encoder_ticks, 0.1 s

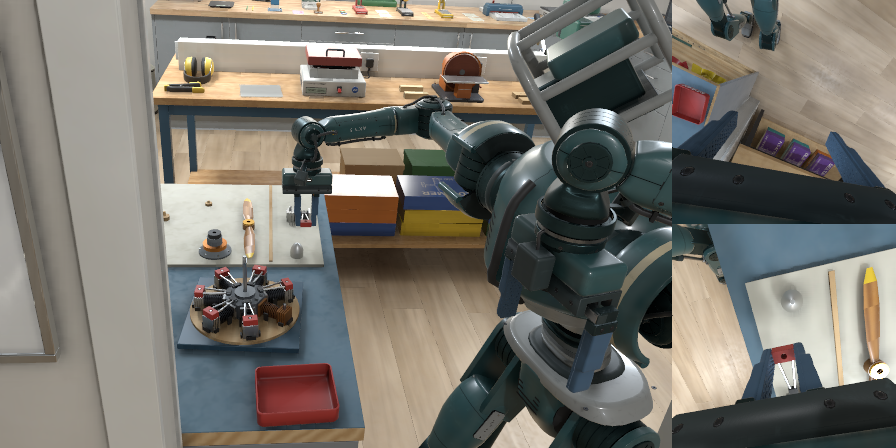R joints 98 104 -102 106 -89 86 -75, 296 -528 71, 1 8 -100, 97 -23 -1, 25. L joints -7 124 42 115 -45 100 -135, 307 281 351, 0 0 -100, 0 100 0, 110. Torso joints 414. Base. Camera 698 673 743, -33 -82 -47, -94 34 6
3163,3235,890,3254,1040,3024,1193,25,1964,3464,2529,3353,1541,3189,507,110,414,0,0,2048

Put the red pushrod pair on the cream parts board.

3126,3231,843,3233,1032,2942,1183,0,1964,3464,2528,3353,1541,3189,507,110,414,0,0,2048
